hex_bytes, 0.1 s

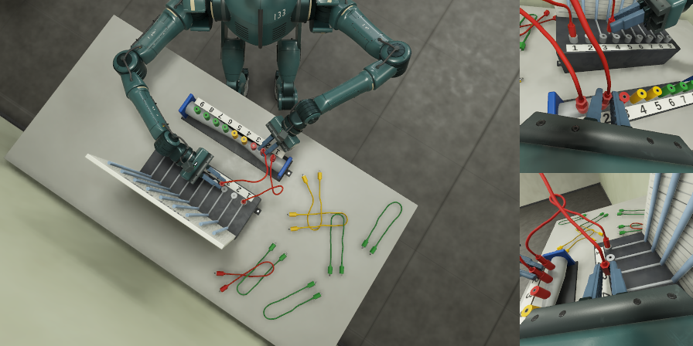R -135 1048 108, 72 46 -52, -58 0 -81, 15. L 10 1069 220, -65 62 -45, -57 0 82, 15. Base. Camera 1187, 0 99 13, 100 0 0

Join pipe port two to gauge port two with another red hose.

830816876800800800FFF800800800800800800FFF800800800
